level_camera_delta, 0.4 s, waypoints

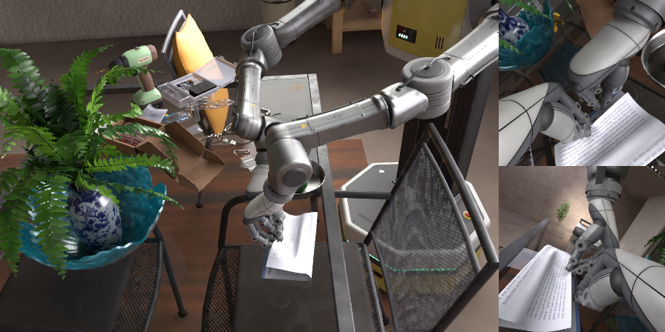R -19 817 806, 2 92 -38, -39 -35 -85, 0, tips 18 44 134, 18 54 135, 7 49 68, -11 47 60. L -7 799 756, 28 96 -8, 92 -29 -25, 0, tips 17 -43 135, 26 -53 135, 6 -52 136, -12 -52 131. Camera 1554, -5 61 79, 100 8 0

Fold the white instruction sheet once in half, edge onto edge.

R500507500500500500500t502514495i503484493m500500500r500500500 L499505501500500500500t502483495i496510497m499505498r500499500
